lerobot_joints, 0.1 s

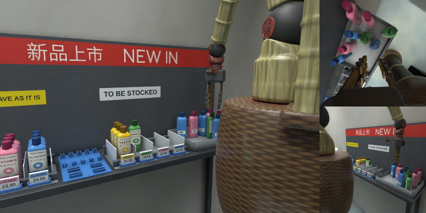R joints 48 14 38 95 1 33 36, 384 -383 203, 1 1 -100, -100 -8 -1, 38. Torso joints 417. Base. Camera -35 662 368, 58 -80 -16, -81 -59 0
{"j1.pos": 47.8, "j2.pos": 13.9, "j3.pos": 37.9, "j4.pos": 94.8, "j5.pos": 1.4, "j6.pos": 33.3, "j7.pos": 36.3, "grip.pos": 29, "t1.pos": 416.5, "forward.pos": 0.0, "left.pos": 0.0, "turn_left.pos": 0.0}

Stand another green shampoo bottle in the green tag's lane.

{"j1.pos": 53.2, "j2.pos": 15.9, "j3.pos": 37.1, "j4.pos": 92.5, "j5.pos": 0.0, "j6.pos": 34.5, "j7.pos": 40.4, "grip.pos": 29, "t1.pos": 416.5, "forward.pos": -0.1, "left.pos": -0.2, "turn_left.pos": 0.0}
